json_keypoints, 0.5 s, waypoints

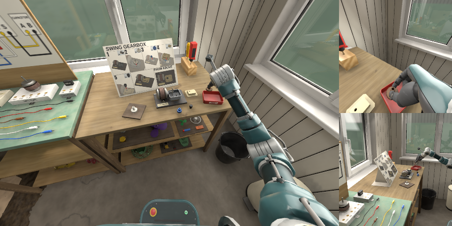R 690 -235 860, 46 25 -85, 51 -86 2, 1, tips 15 35 124, 16 57 125, 6 45 63, -10 43 56, -22 42 50. Base. Camera 131 -2 1272, 65 1 -76, 1 -100 0
{"arm": {"points": [634.8, -265.3, 962.1, 684.3, -226.1, 859.5, 695.1, -244.3, 860.0], "thumb": [15.4, 35.2, 124.2], "index": [15.9, 57.4, 125.3], "middle": [6.4, 45.3, 63.1], "ring": [-10.1, 43.0, 56.0], "little": [-21.9, 42.1, 50.5]}, "base": [0.0, 0.0, 0.000]}

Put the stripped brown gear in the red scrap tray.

{"arm": {"points": [635.1, -290.1, 927.1, 684.8, -251.3, 824.5, 695.3, -269.1, 825.0], "thumb": [16.9, 45.2, 120.6], "index": [18.0, 47.2, 121.9], "middle": [6.3, 44.7, 63.3], "ring": [-10.3, 43.2, 55.9], "little": [-21.5, 42.1, 50.4]}, "base": [-0.3, 0.4, -0.001]}
